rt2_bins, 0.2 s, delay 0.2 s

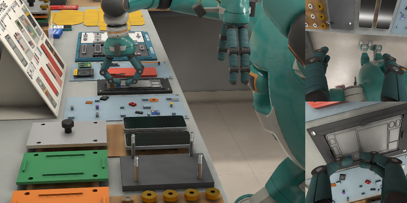R 491 -180 11, -10 3 -99, -98 18 10, 13, tips 0 -16 130, 12 14 131, -12 14 130. L 293 228 200, 0 0 -100, 0 -100 0, 126, tips 0 75 145, 12 -74 147, -12 -74 147. Base. Camera 561 1205 526, -10 -92 -38, -99 11 1

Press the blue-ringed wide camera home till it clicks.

0 128 128 123 129 128 128 230 128 128 128 128 128 128 128 128 128 128 128 128 128 128 128 0 128 128 128 128 128 128 128 128 128 128 128 128
